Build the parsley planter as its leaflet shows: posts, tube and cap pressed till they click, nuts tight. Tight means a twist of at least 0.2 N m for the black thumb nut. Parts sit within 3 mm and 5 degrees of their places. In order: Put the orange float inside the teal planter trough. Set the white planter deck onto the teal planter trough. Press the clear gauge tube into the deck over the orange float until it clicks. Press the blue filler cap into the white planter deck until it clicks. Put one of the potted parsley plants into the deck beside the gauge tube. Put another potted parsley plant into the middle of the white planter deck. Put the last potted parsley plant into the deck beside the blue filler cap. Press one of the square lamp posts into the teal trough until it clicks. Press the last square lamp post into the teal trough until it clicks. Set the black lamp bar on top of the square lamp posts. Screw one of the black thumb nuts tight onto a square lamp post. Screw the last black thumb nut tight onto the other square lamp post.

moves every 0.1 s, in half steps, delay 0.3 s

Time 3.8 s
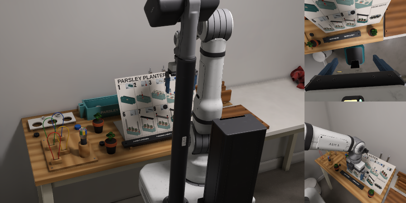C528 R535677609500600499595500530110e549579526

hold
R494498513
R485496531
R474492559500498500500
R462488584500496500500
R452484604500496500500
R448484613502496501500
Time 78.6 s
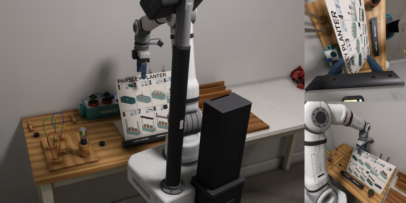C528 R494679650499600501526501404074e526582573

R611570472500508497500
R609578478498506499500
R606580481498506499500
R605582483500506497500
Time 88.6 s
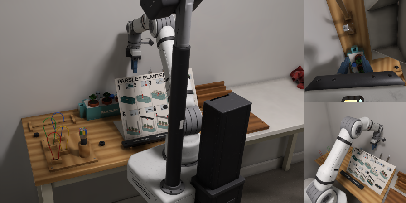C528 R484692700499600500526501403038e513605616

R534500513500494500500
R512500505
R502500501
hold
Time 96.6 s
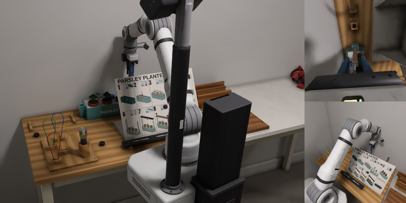C528 R476700699500600500538500408036e508608618

R501428498
R507414501
R525426508
R547454517500500497500
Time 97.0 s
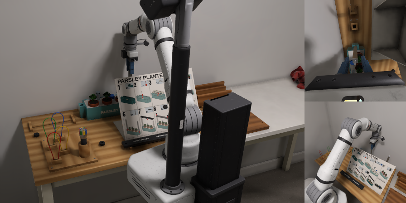C528 R476694699500600500538500408036e509607617

R577490530501500496500
R602512538502502494500
R618522544
R621524547502500494500
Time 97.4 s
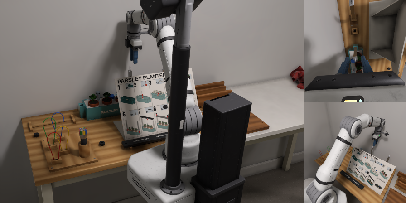C528 R482681702501600500538500408036e512605615

R615524544502500494500
R602520538502500494500
R576514529
R550510519
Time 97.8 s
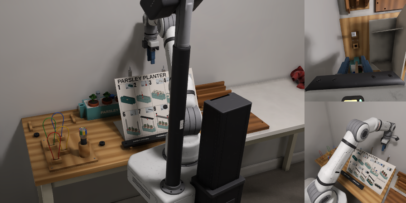C528 R506685711504600502538500407036e520607620

R522506508
hold
R500498500
hold
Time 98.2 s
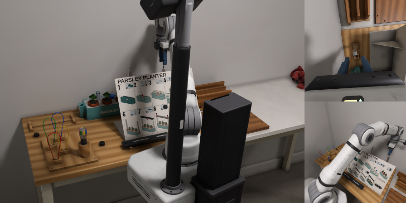C528 R521688717506600502538500407036e527610624

R500502500
R503520500
R504540501
R503556503
R502562501
R500556500
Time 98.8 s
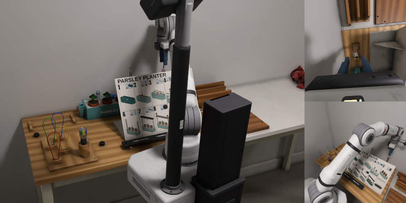C528 R521690717506600503538500407036e527611625

R500544500
R500522500501500498500
hold
hold
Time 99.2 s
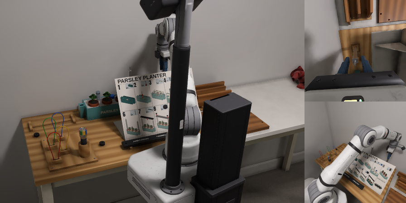C528 R521702717506600502538500407036e527614627

R500500500500500500464
hold
hold
hold
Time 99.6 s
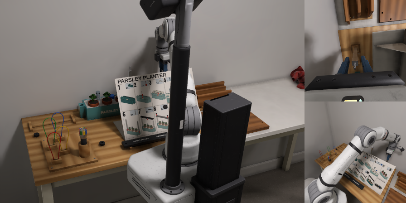C528 R521705717507600503538500407036e527614628

hold
hold
hold
hold
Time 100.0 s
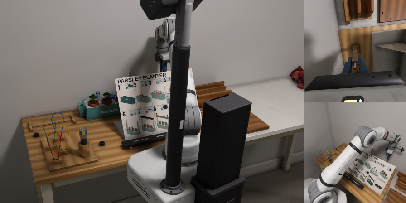C528 R521705717507600503538500407016e527615628

R501478498
R500454497
R492426493500498500500
R482412487500492500500
R457416468500480500500
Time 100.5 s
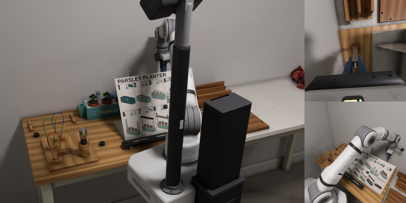C528 R521704717507600503538500407015e527614628

R431430448500468500500
R412440434500460500500
R404444430500456500500
R401446431498454499500
